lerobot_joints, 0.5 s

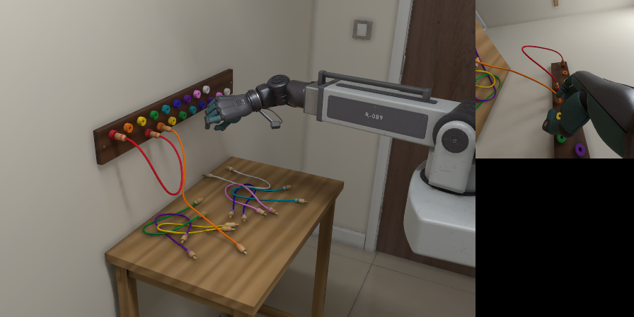R joints 14 89 26 67 -54 -122, 708 -8 272, 75 4 -66, 25 91 34, 11, tips 17 26 104, 17 69 105, 7 36 86, -9 31 78, -18 32 70. Torso joints 703. Base. Camera 110 1177 784, 36 -84 -42, -92 -40 1
{"j1.pos": 14.2, "j2.pos": 89.3, "j3.pos": 26.2, "j4.pos": 66.9, "j5.pos": -54.2, "j6.pos": -121.6, "grip.pos": 12, "thumb_x.pos": 17.3, "thumb_y.pos": 26.4, "thumb_z.pos": 104.1, "index_x.pos": 17.4, "index_y.pos": 69.4, "index_z.pos": 105.1, "middle_x.pos": 6.6, "middle_y.pos": 35.9, "middle_z.pos": 86.5, "ring_x.pos": -8.5, "ring_y.pos": 31.1, "ring_z.pos": 77.9, "little_x.pos": -18.5, "little_y.pos": 31.8, "little_z.pos": 70.2, "t1.pos": 703.1, "forward.pos": 0.0, "left.pos": 0.0, "turn_left.pos": 0.0}

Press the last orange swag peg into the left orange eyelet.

{"j1.pos": 11.7, "j2.pos": 88.2, "j3.pos": 16.8, "j4.pos": 58.2, "j5.pos": -55.8, "j6.pos": -110.1, "grip.pos": 12, "thumb_x.pos": 17.2, "thumb_y.pos": 26.2, "thumb_z.pos": 104.1, "index_x.pos": 17.4, "index_y.pos": 69.5, "index_z.pos": 105.0, "middle_x.pos": 6.3, "middle_y.pos": 35.8, "middle_z.pos": 86.8, "ring_x.pos": -8.4, "ring_y.pos": 30.7, "ring_z.pos": 77.4, "little_x.pos": -18.0, "little_y.pos": 32.0, "little_z.pos": 70.5, "t1.pos": 703.1, "forward.pos": -0.2, "left.pos": 0.2, "turn_left.pos": 0.0}
